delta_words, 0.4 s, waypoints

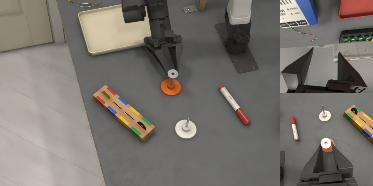R 131 1033 750, 20 76 -61, -95 1 -31, 29. L 273 985 259, -65 74 -16, 3 -18 -98, 75. Camera 1106, 3 84 55, 100 -4 0

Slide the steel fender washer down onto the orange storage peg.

R right 1 down 6 away 1 ccw 1 tipright 1 close 2
